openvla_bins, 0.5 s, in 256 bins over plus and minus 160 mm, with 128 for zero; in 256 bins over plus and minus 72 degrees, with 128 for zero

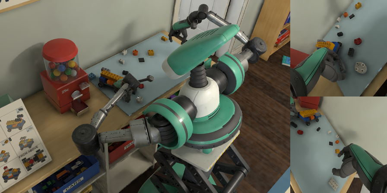R 172 -301 1638, -4 70 72, -94 -27 20, 29, tips 15 16 124, 15 77 125, 7 43 74, -10 40 66, -21 39 59. L -99 -5 1529, -6 69 72, 38 69 -62, 35, tips 15 -12 124, 15 -81 126, 6 -44 74, -10 -40 66, -22 -39 59. Base. Camera 1140, 6 -69 -72

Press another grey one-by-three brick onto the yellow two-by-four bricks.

128 128 128 128 128 128 78 128 128 128 128 128 128 128 128 128 128 128 128 128 128 128 128 128 128 128 128 128 32 129 113 126 129 145 126 128 128 126 128 128 126 129 127 126 128 128 128
